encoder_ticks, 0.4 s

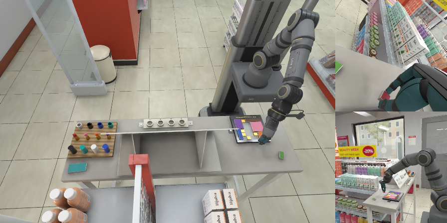R joints -21 14 -38 109 -15 26 36, 510 -139 910, 0 -1 -100, 79 -61 0, 5, tips 13 27 105, 13 53 106, 6 37 57. Torso joints 456. Base. Camera 879 -552 1631, -59 2 -81, 3 100 1
1809,2205,1619,3293,1881,2345,2454,5,13,27,105,13,53,106,6,37,57,456,0,0,2048

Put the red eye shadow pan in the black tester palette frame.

2113,2166,1833,3318,2234,2306,1840,0,13,32,104,14,48,104,6,37,57,456,0,0,2048
